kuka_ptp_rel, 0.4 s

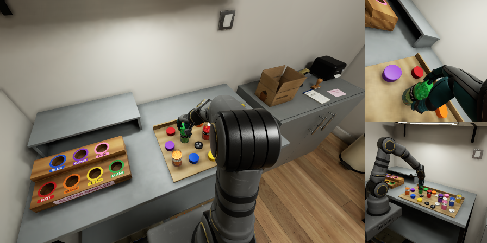R joints 9 9 -11 121 51 28 -76, 472 -68 924, 0 0 -100, 96 27 0, 54, tips 13 6 105, 18 72 106, 3 73 105. Torso joints 510. Base. Camera 15 128 1485, 65 -27 -71, -38 -93 0

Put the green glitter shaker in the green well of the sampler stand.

PTP_REL {A1 0.05, A2 0.17, A3 0.07, A4 0.03, A5 0.34, A6 -0.13, A7 -0.35}
GRIP(22.5)
SET_thumb({thumb_x 0.0, thumb_y 13.0, thumb_z 0.0})
SET_index({index_x 0.0, index_y -14.2, index_z -0.1})
SET_middle({middle_x 0.0, middle_y -15.8, middle_z 0.3})
